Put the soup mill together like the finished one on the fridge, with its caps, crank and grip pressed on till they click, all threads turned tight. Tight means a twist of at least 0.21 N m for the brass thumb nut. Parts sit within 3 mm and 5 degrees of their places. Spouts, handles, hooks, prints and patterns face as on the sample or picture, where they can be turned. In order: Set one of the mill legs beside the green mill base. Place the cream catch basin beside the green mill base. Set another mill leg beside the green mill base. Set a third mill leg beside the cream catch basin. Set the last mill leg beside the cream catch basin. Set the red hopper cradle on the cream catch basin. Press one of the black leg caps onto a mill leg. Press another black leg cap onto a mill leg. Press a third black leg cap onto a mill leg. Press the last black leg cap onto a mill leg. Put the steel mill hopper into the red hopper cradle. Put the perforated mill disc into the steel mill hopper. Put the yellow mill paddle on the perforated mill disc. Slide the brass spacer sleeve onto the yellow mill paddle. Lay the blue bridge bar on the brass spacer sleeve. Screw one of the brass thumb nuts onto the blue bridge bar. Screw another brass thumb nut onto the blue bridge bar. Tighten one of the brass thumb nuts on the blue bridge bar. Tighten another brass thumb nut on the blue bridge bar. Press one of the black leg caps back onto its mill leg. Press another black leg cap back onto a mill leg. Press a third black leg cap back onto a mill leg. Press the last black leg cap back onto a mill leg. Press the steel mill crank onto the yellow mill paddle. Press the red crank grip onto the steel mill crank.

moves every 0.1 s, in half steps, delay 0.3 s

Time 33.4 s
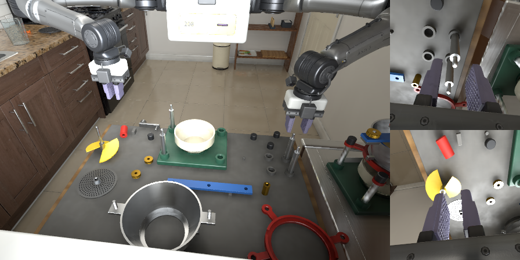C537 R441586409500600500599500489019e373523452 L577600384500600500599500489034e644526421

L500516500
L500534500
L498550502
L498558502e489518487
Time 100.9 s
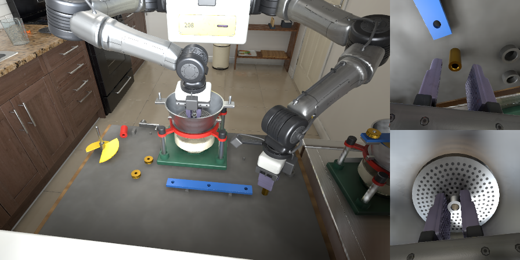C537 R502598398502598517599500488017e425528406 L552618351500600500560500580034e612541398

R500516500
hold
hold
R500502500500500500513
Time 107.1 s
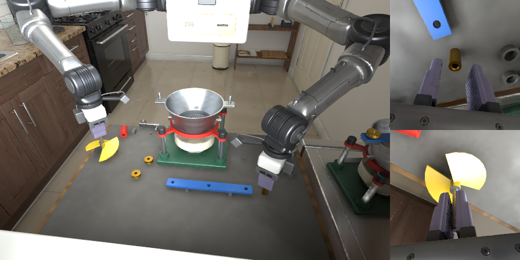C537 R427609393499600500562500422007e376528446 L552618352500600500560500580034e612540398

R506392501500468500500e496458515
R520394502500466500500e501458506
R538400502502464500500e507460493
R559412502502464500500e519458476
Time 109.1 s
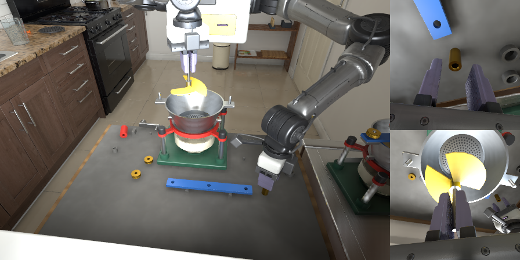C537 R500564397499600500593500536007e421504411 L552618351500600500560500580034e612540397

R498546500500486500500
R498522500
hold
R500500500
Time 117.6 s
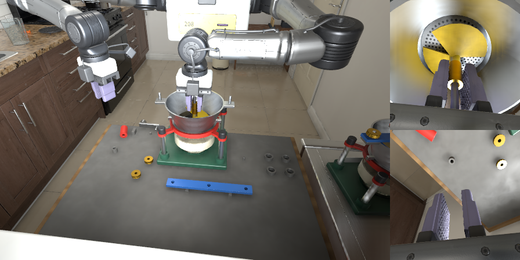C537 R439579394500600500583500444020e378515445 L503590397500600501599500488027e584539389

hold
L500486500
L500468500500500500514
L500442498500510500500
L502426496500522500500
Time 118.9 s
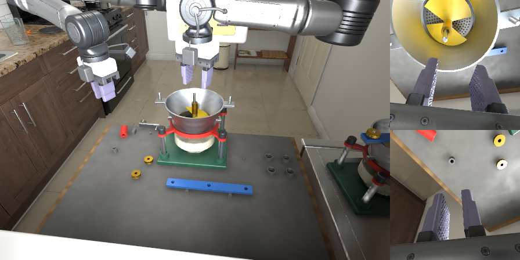C537 R439579394500600500583500444020e378515445 L505565387500600500585500448044e587525389

L519536421498538500500e502512500
L518544426498538500500e500512500
L515552436498536500500
L514560446498536500500
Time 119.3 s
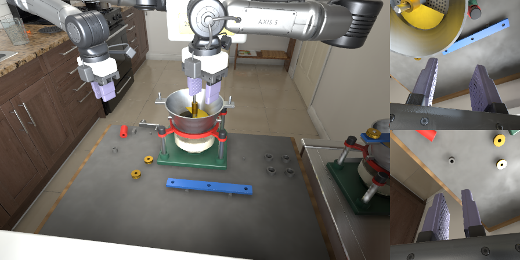C537 R439579394500600500583500444020e378515445 L509569370500600501567501426044e588527389

L509570459498538500500
L507576469500538500500
L504584481500538500500
L501592490498538500500
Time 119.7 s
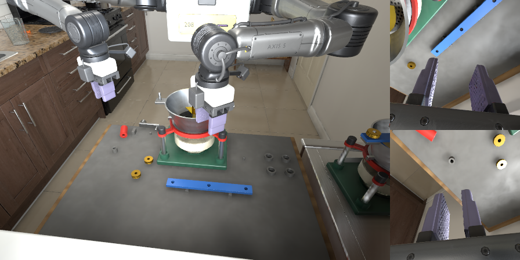C537 R439579394500600500583500444020e378515445 L512582358500600500544500410044e588534389

L500598496498538500500e491546507
L500598500500536500500e489542507
L500596500500536500500e485542508
L500590500498534500500
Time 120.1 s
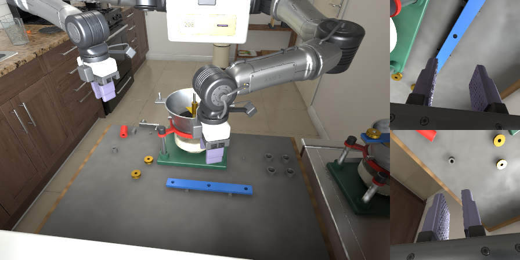C537 R439579395500600500583500444020e378515445 L513602355500600500516500401044e585544390

L500568500498524502500
L500542500500516500500
L500518500500508500500
R500500498
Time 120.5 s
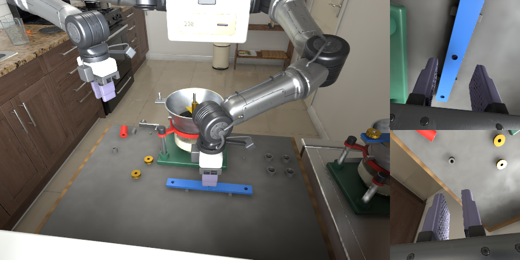C537 R439579395500600500583500444020e378515445 L513621355500600500493500400044e582553392

hold
hold
L500512500
L502524500
L502526500
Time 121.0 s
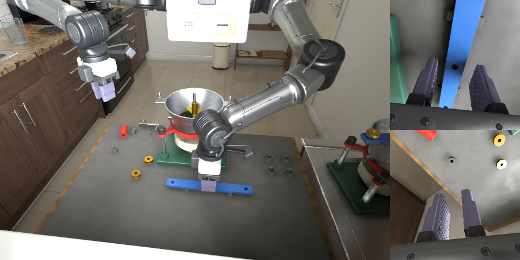C537 R439579394500600500583500444020e378515445 L513623355500600500489500401044e582554393

L500522500
L500512500
hold
hold
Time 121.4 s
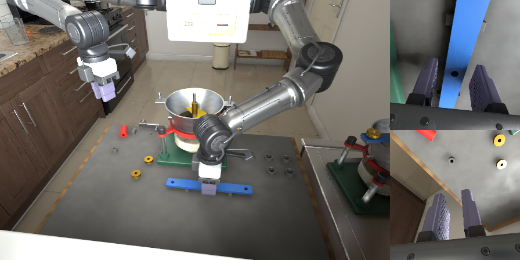C537 R439579394500600500583500444020e378515445 L513628355500600500489500401044e581557393

L500500500500500500460
L500500500500500500460
L500500500500500500460
hold
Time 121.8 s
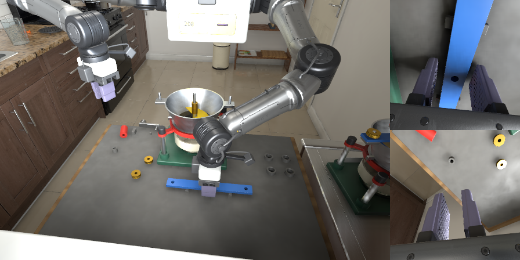C537 R439579394500600500583500444020e378515445 L513629355500600500489500401044e581557393

hold
L500500500500500500464
hold
hold
hold
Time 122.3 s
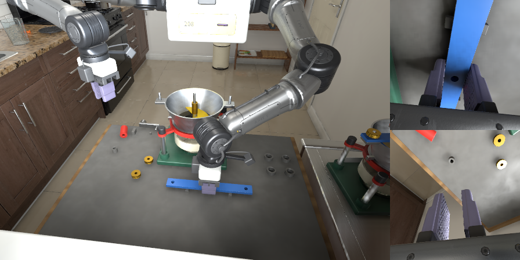C537 R439579394500600500583500444020e378515445 L513629355500600500489500401025e581557393

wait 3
L500484500
L500462500
L500430498
L500406498e517446486
L500392500e517438486
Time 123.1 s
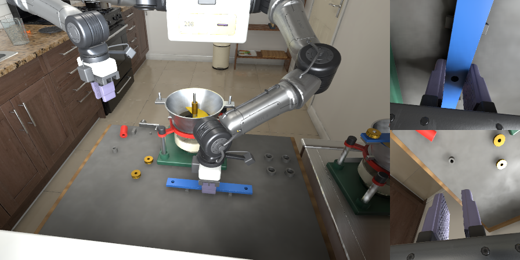C537 R439579394500600500583500444020e378515445 L513626355500600500489500401025e582555393

L500390502500498500500e519438490
L497390508
L494392519
L490400537
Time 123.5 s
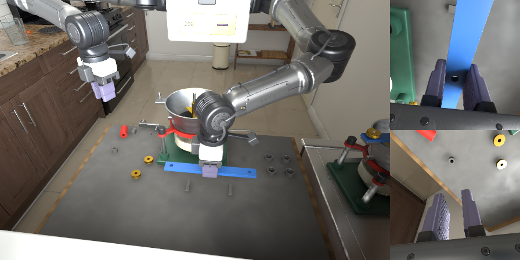C537 R439579394500600500583500444020e378515445 L513605355500600500489500401025e586543390

L486410556
L482426574
Re500498500 L478442589e500466498
L475458599e494470497
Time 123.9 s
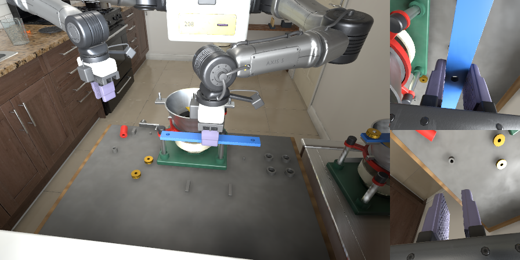C537 R439579394500600500583500444020e378515445 L511582361500600499490499401025e589532389

L473472604
L475488601502498500500
L476502593
L483520562
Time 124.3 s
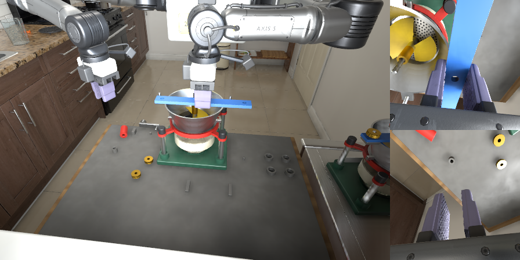C537 R439579394500600500583500444020e378515445 L507570381500600499490499401025e588526389

L493532527
L499524506
hold
hold
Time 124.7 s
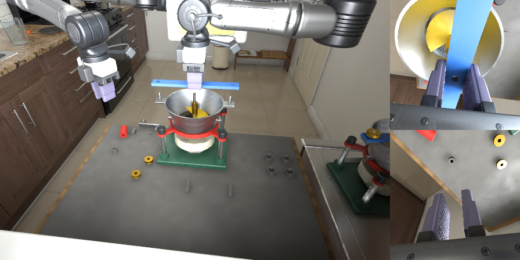C537 R439579394500600500583500444020e378515445 L503572397500600500491500400025e584528389

hold
L498506500
L498514502
L500516502
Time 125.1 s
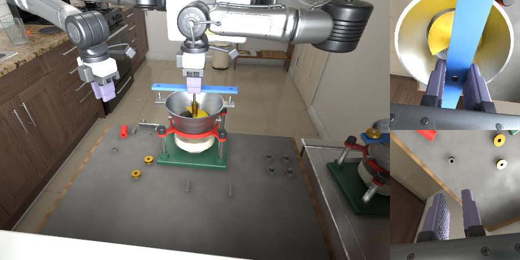C537 R439579394500600500583500444020e378515445 L503574397500600500491500400025e584529389

L500512500
L500508498
hold
L500500500
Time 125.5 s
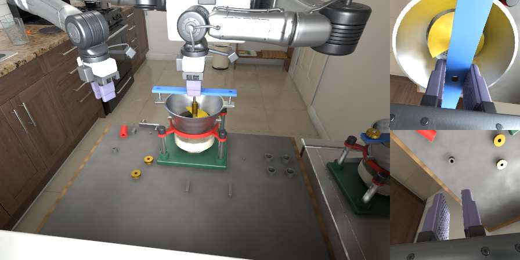C537 R439579394500600500583500444020e378515445 L503577397500600500491500400025e584531389

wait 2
L500500500
L502502500
L502508502
L500516502
L500522500
L500524500
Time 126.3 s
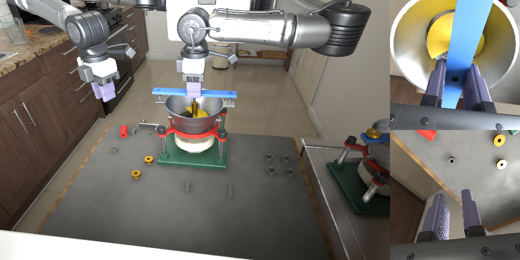C537 R439579394500600500583500444020e378515445 L503578397500600500491500400025e584531389

L500522500
L500516500
L500508500
hold
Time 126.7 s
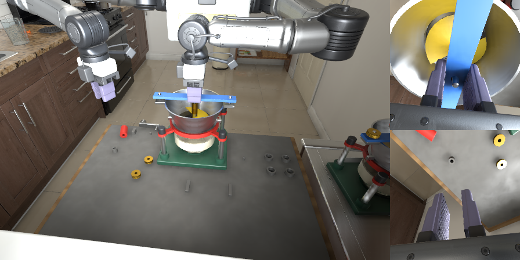C537 R439579394500600500583500444020e378515445 L503583397500600500491500400025e584534389

hold
L500502500500502500513
hold
L500502500500500500500
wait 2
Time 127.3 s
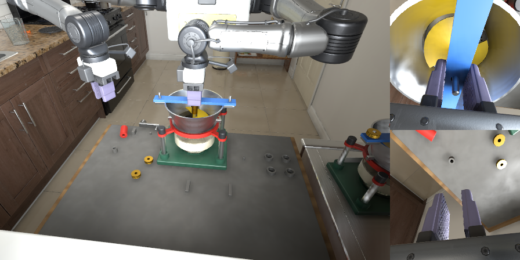C537 R439579394500600500583500444020e378515445 L503584397500600500490500400025e584535389

hold
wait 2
R504506496500506500522 L500486500
R505514491500514498500 L502468500
R510526483500522498500 L513444494
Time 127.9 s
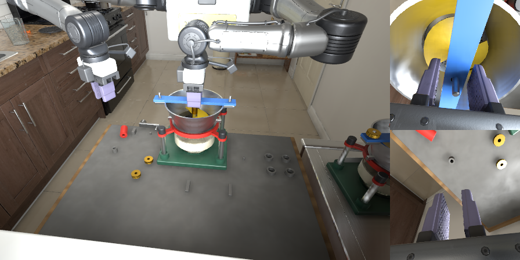C537 R439579394500600500583500444020e378515445 L503584397500600500490500400038e584535389

R513534476502530496500 L529432491e528452501
R517540474501534494500e517514474 L559448483
R517542474501536494500e517514474 L586476478
R520542478502536496500 L598498475
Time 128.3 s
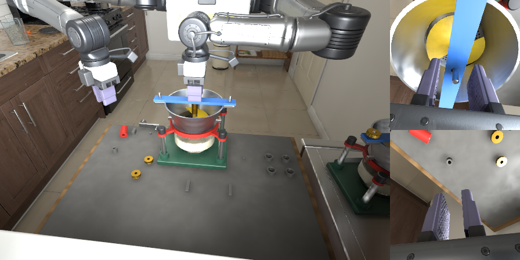C537 R441583392501600500575499434027e380518442 L505576397500600500490500400038e587528389

R520542480502536496500 L600510473
R520540482502538496500 L600514473
R518540484502538496500 L600514473
R521542486501536494500 L600514473
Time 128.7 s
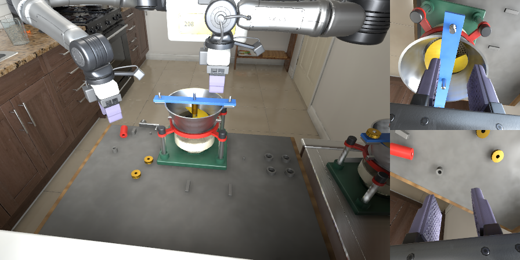C537 R445592386506600501554498416042e384521436 L523571392500600500490500400038e608527395

R523542487499536494500 L600514473
R525540491500536496500 L596514473
R523540493502536496500 L588512474
R523540493502536496500 L566510481
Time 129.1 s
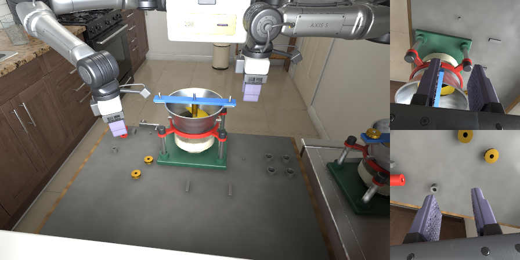C537 R449601383510600500528497404042e387527432 L545574386500600500490500400038e627529405

R526542497502536496500 L541508487
R526540499501536494500e517522486 L519504494
R526540501501536494500
R527540503502536496500
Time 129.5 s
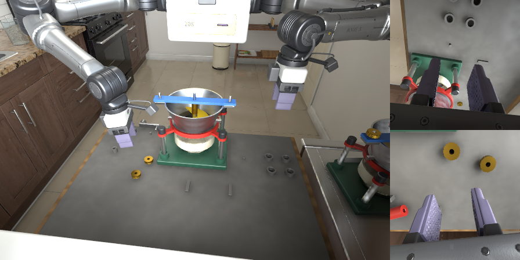C537 R455610381512599498500498400042e390533428 L562577381500600500490500400038e638530414

R527536507502532496500
R521526506500524496500
R513518505500516498500
R506508501
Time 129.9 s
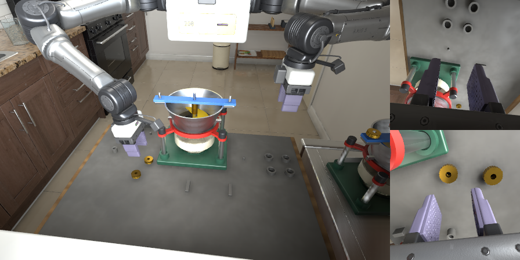C537 R461619382515599495473500404042e394539426 L564577381500600500490500400038e638530414

R502502500500502500500
hold
hold
hold
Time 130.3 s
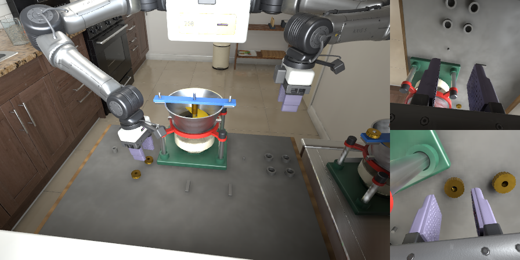C537 R463623382516599494463500407042e395541426 L564577381500600500490500400038e638530414

hold
R502514498
R504528498
R506532499
R504526500
R502514500
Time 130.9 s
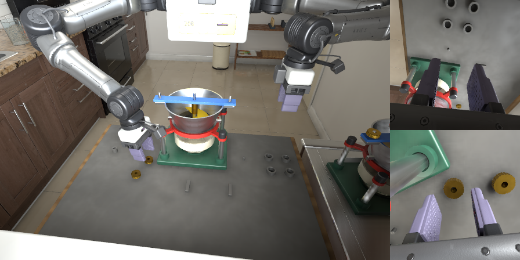C537 R463625382516599494463500407042e396542425 L563577381500600500490500400038e638530414

hold
hold
R500500500500500500460
R500500500500500500460
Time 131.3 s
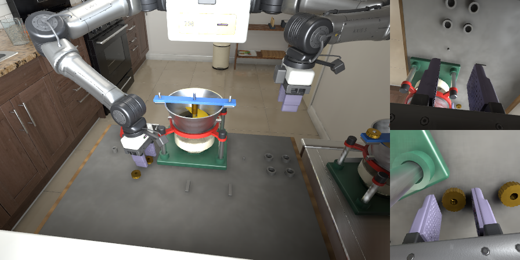C537 R464629382516599494463500407042e397545425 L563577381500600500490500400038e638530414

R500500500500500500460
hold
R500500500500500500467
hold
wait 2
